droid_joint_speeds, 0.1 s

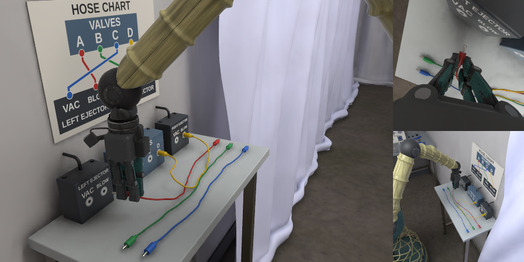R joints 148 -12 15 100 4 -45 7, 724 13 974, 1 1 -100, 17 -98 -1, 12. Torso joints 556. Camera 305 540 1384, 40 -83 -38, -91 -42 -2

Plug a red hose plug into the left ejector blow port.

[-0.04, -0.05, -0.07, -0.06, 0.05, 0.00, 0.37, 1.00, -0.005]
